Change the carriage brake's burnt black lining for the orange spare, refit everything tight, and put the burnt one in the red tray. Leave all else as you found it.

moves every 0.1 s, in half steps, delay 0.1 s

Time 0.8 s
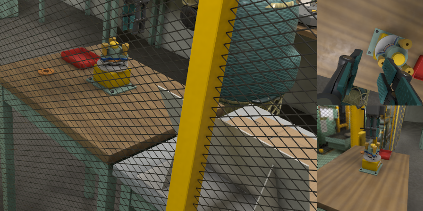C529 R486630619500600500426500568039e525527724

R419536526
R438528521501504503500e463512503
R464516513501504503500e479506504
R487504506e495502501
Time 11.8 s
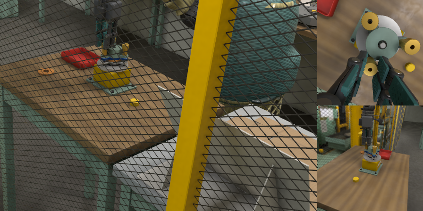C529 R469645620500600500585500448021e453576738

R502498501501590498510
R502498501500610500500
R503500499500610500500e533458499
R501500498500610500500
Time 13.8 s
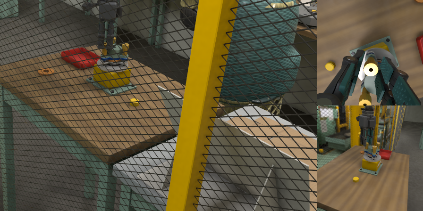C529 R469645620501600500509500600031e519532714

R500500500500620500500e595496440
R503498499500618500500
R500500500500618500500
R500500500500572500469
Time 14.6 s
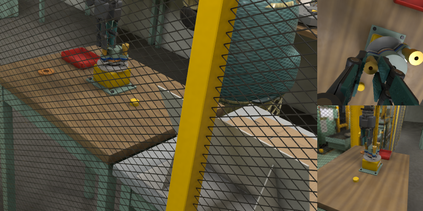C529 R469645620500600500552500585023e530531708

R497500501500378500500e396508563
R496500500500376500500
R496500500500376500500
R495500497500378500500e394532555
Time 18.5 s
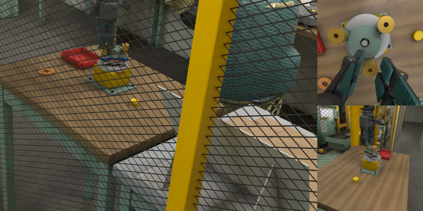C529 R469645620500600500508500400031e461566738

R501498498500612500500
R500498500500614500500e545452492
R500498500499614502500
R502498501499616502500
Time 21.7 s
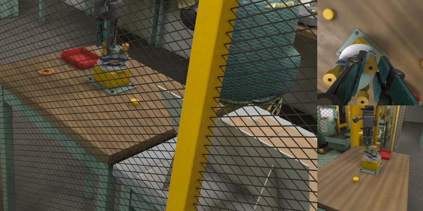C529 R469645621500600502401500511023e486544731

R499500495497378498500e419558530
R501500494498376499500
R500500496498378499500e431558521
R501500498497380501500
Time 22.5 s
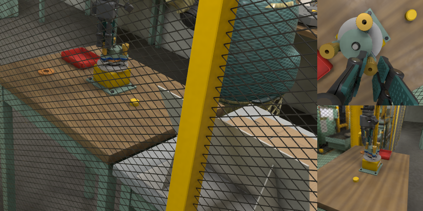C529 R469644620500600501507501400021e461566738

R501500498498388499500
R500500500498390499500
R500500500500392500500e467544501
R498500499500426500500
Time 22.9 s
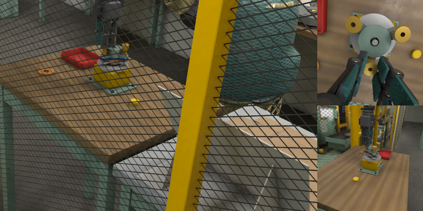C529 R469644620500600500577501437021e453575738

R498500499498470499500
hold
hold
R500500500500544500515
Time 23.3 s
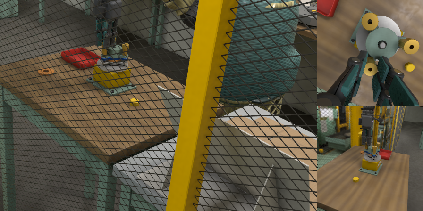C529 R469644620500600500585500448021e452577738

R500500500500590500510
R501498498498608499500e528462500
R501498498498610499500
R500498500500612500500e532460498
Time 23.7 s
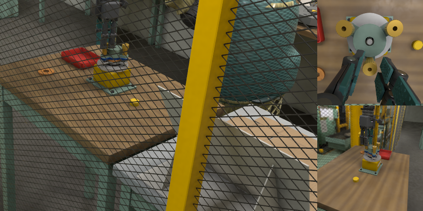C529 R469645620500600500528500404031e458569738

R500498500500612500500
R503498499500614500500
R502498501500614500500e546450493
R502498501500616500500
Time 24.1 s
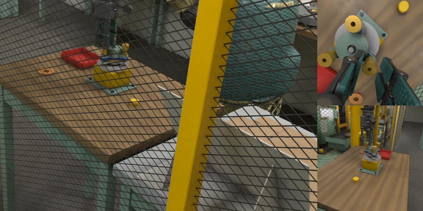C529 R469645620500600500447500415031e467559737

R500500500500618500500e555450487
R501498498500618500500
R501498498500618500500
R502498501500618500500e570450477
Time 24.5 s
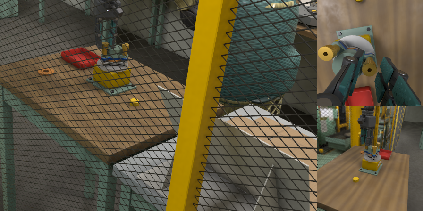C529 R469645620500600500401500487031e480548733

R502500501500620500500
R500500500500620500500
R501498498500620500500e586458463
R503498499500620500500
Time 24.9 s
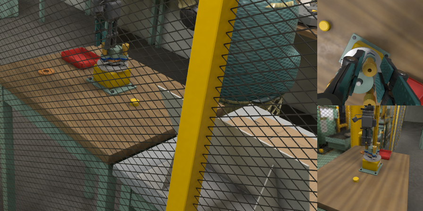C529 R469645620500600500429500570031e498538726

R500500500500618500500e590468456
R501500498500618500500
R503498499500620500500e595478448
R502500501500620500500
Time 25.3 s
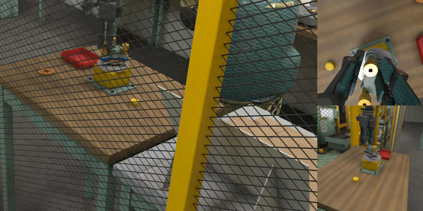C529 R469644620501600500510500599031e517532716

R500500500500618500500
R500500500500620500500e594500438
R501500498500620500500
R500500500500574500469
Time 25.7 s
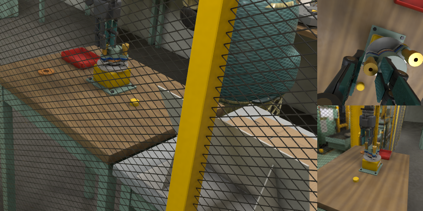C529 R469644620500600500584500555031e537532702

R500500500502482501500
R499500502502408501500e427492551
R499500502500380500500
R500500500500380500500
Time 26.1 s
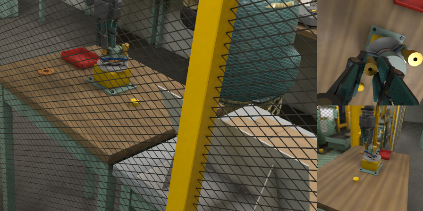C529 R469644620500600500552500586021e528531709

R500500500500380500500
R498500499500378500500e395518561
R498500499501378498500
R499500497499380497500
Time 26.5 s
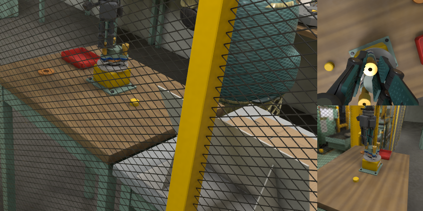C529 R469644620499600501465499594021e508534721

R499500497498380499500e401538548
R499500497498378499500
R499500497499380497500
R499500497498380499500e411552535
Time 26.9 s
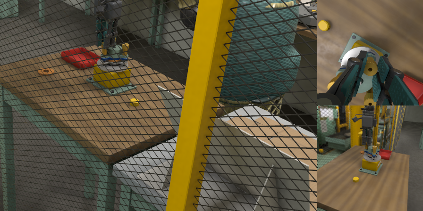C529 R469645620499600501405499532021e489542730

R499500497498380499500
R499500497499380497500e421558527
R499500497500380500500
R501500498498380499500e435558519
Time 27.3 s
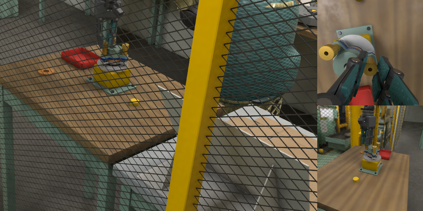C529 R469644620499600501416500446021e473553735

R501500498499384497500
R501500498501384498500e444556511
R501500498500386500500
R501500498500388500500
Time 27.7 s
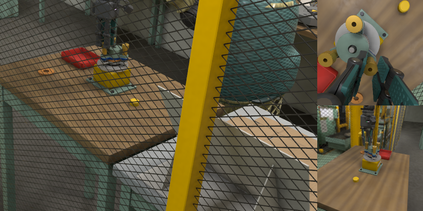C529 R469644620499600500486500401021e462564738

R501500498500388500500e460548504
R501500498501388498500
R500500500501392498500
R500500500500394500500e471542501
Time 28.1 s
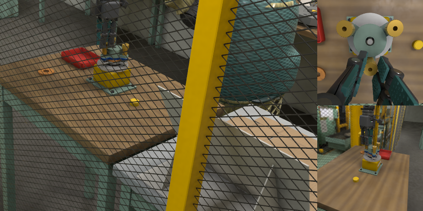C529 R469644620500600500564500423021e455574738

R500500500500426500500
hold
R500500500500496500500
hold
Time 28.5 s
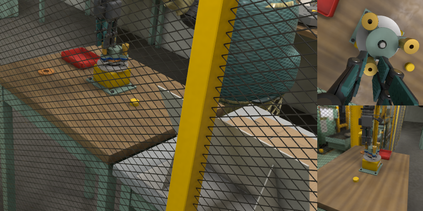C529 R469644620500600500585500448021e452577738

R500500500500502500515
R500500500500536500510
R500500500500580500500e518474501
R503498499500604500500
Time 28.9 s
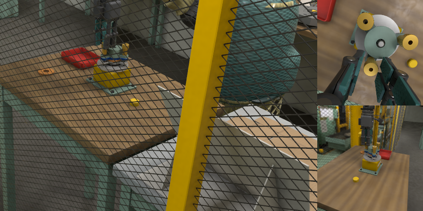C529 R468645620500600500567500426031e454575738

R503498499500608500500
R501498498500610500500e533456499
R502498501500614500500
R502500501500614500500e539454498
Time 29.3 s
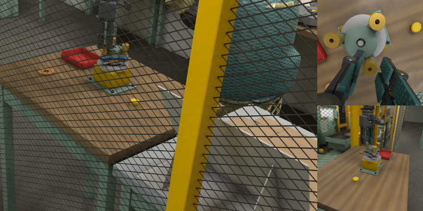C529 R469645620500600500491500400031e461565737

R503498499500614500500
R501498498500614500500e547452491
R500498500499614502500
R500500500500614500500e555452487
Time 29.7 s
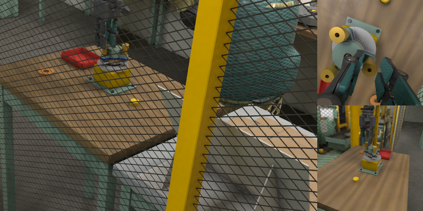C529 R469645620500600500419500441031e472555736

R500498500500616500500
R500498500500618500500e567450478
R503498499500620500500
R503500499500620500500
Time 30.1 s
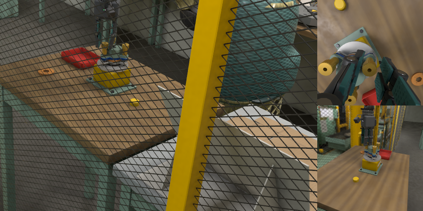C529 R469644620500600500403500526031e486544731

R501500498500618500500e581456467
R500498500500620500500
R500498500500620500500
R503498499500618500500e591470454
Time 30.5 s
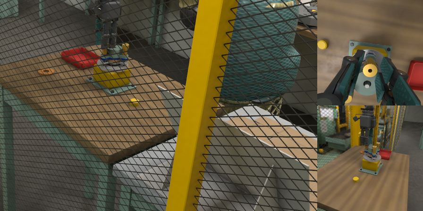C529 R469644620500600500460500592031e505535722

R503500499500618500500
R499500502500618500500
R500500500500618500500e594488442
R503500499500620500500
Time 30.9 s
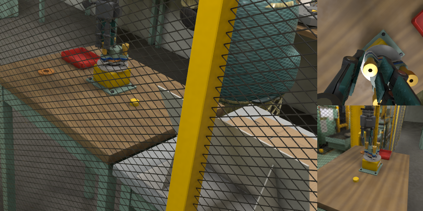C529 R469644620500600500545500589031e525531711

R500500500500620500500e594504438
R501500498500596500469
R500498500500510500500
R499500502502424501500e439492543
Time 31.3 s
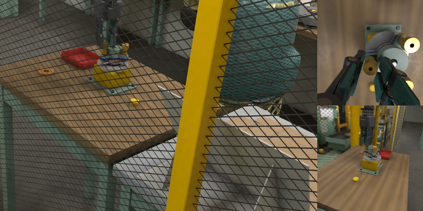C529 R469644620500600500586500550022e538532702

R499498502500384500500
R500498500500378500500
R500498500500378500500
R498498499500378500500e397518562
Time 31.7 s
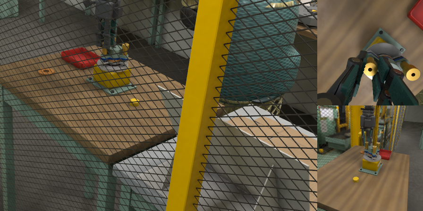C529 R469644620499600501517500599021e519531715

R498498499500378500500
R499496497499380497500
R499496497499380497500e400538549
R499496497498380499500
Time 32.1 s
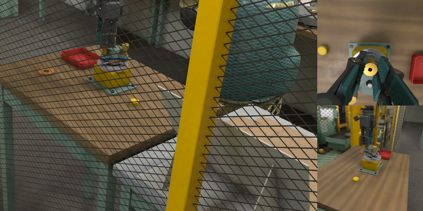C529 R469644620500600501433499574021e498538726

R499496497498380499500e407546542
R499496497498378499500
R499496497498380499500
R499496497498380499500e421558529
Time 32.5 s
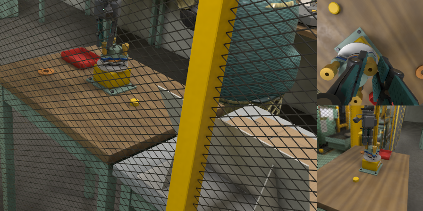C529 R469644620499600501400499495021e481547733

R499496497498378499500
R499496497499380497500
R501494498501382498500e440556515
R501494498500386500500
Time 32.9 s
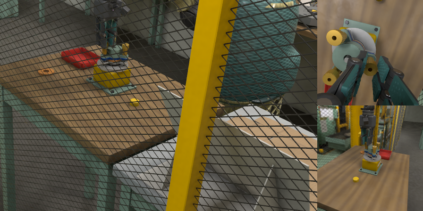C529 R469644620499600501441500419021e467559737

R501494498498384499500
R501494498498386499500e454552507
R501494498500388500500
R501494498500388500500
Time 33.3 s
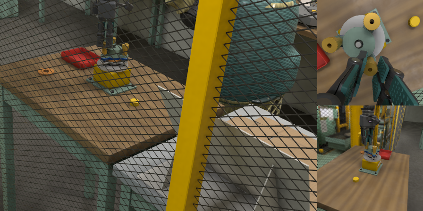C529 R469644620499600500522500402021e458569738

R501494498500390500500e466544503
R500494500501392498500
R500500500501416498500
R501500498500458500500
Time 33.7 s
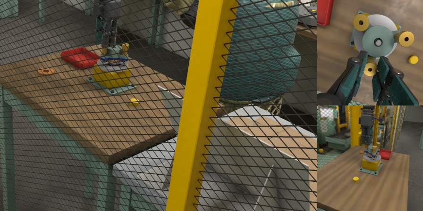C529 R469644620500600500583500444021e452577738

hold
hold
R502500501500500500500
R500488500500510500500
R500464500500526500500
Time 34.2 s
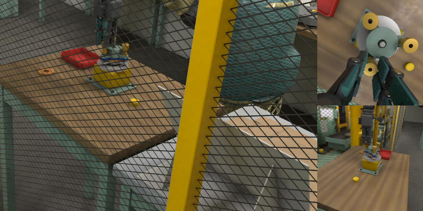C529 R469644620500600500585500447021e452577738

R489446498500552500500e519472504
R473440495500580500500e525466501
R451456489500598500500e528466496
R428478484500604500500e523472488
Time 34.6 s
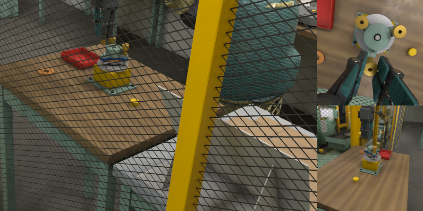C529 R464633619500600500552500415021e457570738

R421508485500604500500e517482484
R429540485499604502500e511490481
R443566489499604502500e508496479
R461580491499604502500e508496479
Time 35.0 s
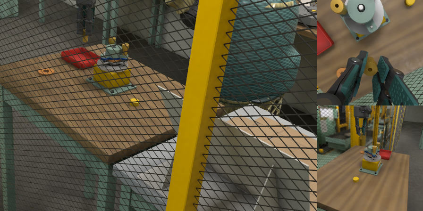C529 R449637616500600500477500403021e460568734

R469588493499604502500e508494475
R473590495500604500500e510494471
R475592494500604500500e512496465
R478594494499604502500e515498460
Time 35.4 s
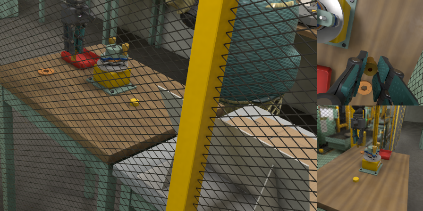C529 R442656615500600500415501448021e462567728

R484584495499596502500
R491572499500582500500
R497554501500556500500
R502536501500524500500
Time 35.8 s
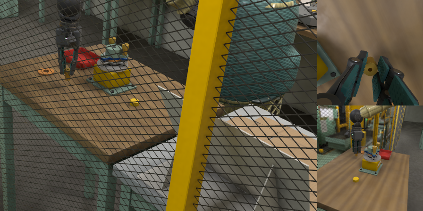C529 R438674614500600501401500511021e465566720

R502516501
R502504501
R501502498499500502500
hold
